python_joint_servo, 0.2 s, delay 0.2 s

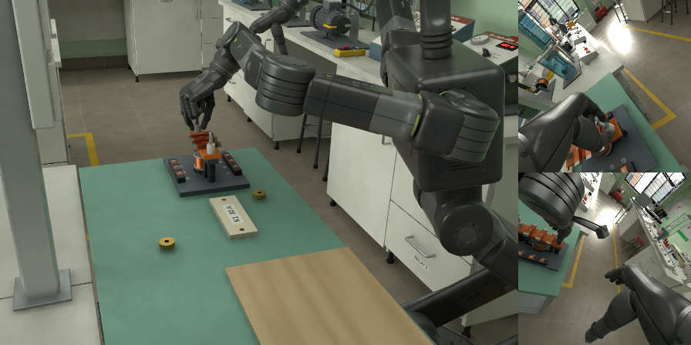R joints 13 124 23 126 105 -62 49, 415 -287 219, 0 0 -100, 100 0 0, 96, tips 15 -12 123, 21 106 124, 4 106 125, -13 107 122, -28 104 102. L joints 112 -5 -90 72 64 -96 93, 574 -95 105, 0 0 -100, -94 -33 0, 5, tips 15 -32 124, 16 -58 125, 7 -45 63, -11 -43 56, -22 -42 51. Torso joints 170. Base. Camera 436 1139 556, -1 -91 -42, -100 0 2
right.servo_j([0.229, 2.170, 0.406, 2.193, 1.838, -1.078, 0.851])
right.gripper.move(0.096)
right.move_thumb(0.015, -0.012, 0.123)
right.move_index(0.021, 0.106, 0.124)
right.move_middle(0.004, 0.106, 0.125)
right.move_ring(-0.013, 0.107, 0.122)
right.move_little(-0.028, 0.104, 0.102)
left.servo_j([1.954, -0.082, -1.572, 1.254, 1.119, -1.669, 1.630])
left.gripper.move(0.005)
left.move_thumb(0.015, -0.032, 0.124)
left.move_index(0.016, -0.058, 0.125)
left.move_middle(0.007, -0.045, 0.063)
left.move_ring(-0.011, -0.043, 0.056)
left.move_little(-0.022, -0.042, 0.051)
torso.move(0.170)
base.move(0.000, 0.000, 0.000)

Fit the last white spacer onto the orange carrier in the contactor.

left.servo_j([1.952, -0.083, -1.573, 1.252, 1.118, -1.667, 1.629])
left.gripper.move(0.008)
left.move_thumb(0.015, -0.029, 0.124)
left.move_index(0.016, -0.061, 0.125)
left.move_middle(0.006, -0.045, 0.062)
left.move_ring(-0.011, -0.043, 0.055)
left.move_little(-0.022, -0.042, 0.052)
